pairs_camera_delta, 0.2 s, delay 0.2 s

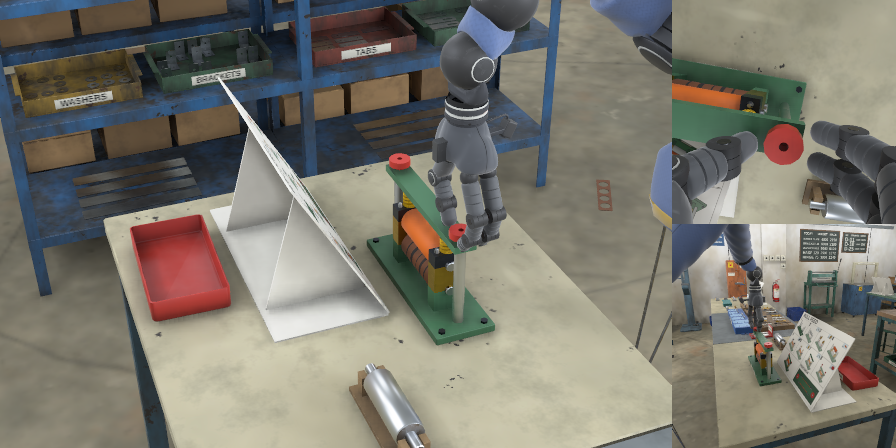R 185 2 1559, 3 84 54, 44 48 -76, 44, tips 0 -35 176, 15 32 178, -15 32 178. Base. Camera 1034, -3 -84 -54

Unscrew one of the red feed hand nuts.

position x=-1 y=+0 z=+1 grip=-19 thumb thumb_x=+0 thumb_y=+13 thumb_z=-2 index index_x=+0 index_y=-11 index_z=-1 middle middle_x=+0 middle_y=-11 middle_z=-1
